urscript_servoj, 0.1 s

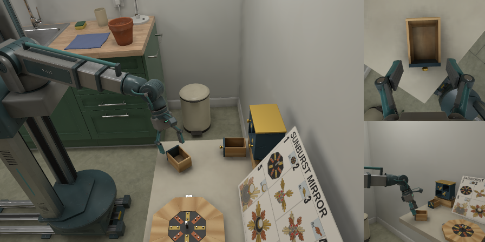R joints 20 82 70 70 -13 -64 37, 660 -271 881, 22 -30 -93, -80 -60 0, 76. Torso joints 683. Camera 788 -1045 1619, -8 78 -62, 100 3 -9
servoj([0.3464, 1.4356, 0.070, 0.070, -0.2330, -1.1210, 0.6488])
rq_move(53)
set_torso([0.683])

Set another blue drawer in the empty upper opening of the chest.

servoj([0.3529, 1.3926, 0.075, 0.075, -0.2358, -1.0780, 0.6523])
